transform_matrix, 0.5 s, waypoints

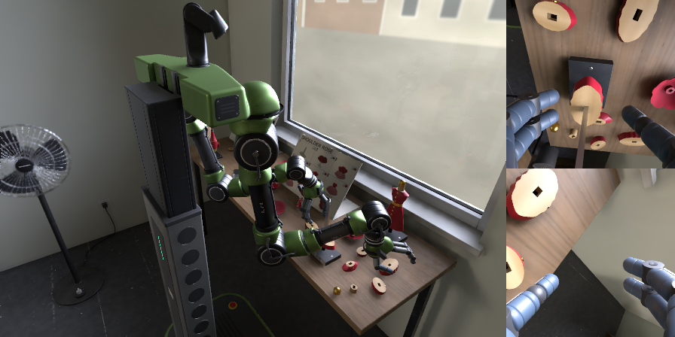R 474 -501 932, 59 -43 -68, 54 -42 73, 67, tips 0 -42 145, 12 41 147, -12 41 147. L 414 -162 944, -5 -31 -95, 100 -5 -3, 64, tips 0 41 145, 12 -41 147, -12 -41 147. Base. Camera -345 -856 1737, 48 73 -49, 83 -56 -2
right matrix: 0.602 0.536 0.592 0.474 0.798 -0.418 -0.433 -0.501 0.015 0.734 -0.679 0.932; gripper: 0.067; thumb: 0.000 -0.042 0.145; index: 0.012 0.041 0.147; middle: -0.012 0.041 0.147
left matrix: 0.039 0.998 -0.047 0.414 0.949 -0.052 -0.312 -0.162 -0.313 -0.033 -0.949 0.944; gripper: 0.064; thumb: 0.000 0.041 0.145; index: 0.012 -0.041 0.147; middle: -0.012 -0.041 0.147
base: 0.000 0.000 0.000

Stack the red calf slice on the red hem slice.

right matrix: 0.961 0.022 0.277 0.530 0.127 -0.922 -0.365 -0.455 0.248 0.386 -0.889 0.902; gripper: 0.068; thumb: 0.000 -0.043 0.145; index: 0.012 0.042 0.146; middle: -0.012 0.042 0.146
left matrix: 0.039 0.998 -0.048 0.415 0.949 -0.052 -0.312 -0.162 -0.314 -0.033 -0.949 0.944; index: 0.012 -0.040 0.147; middle: -0.012 -0.040 0.147
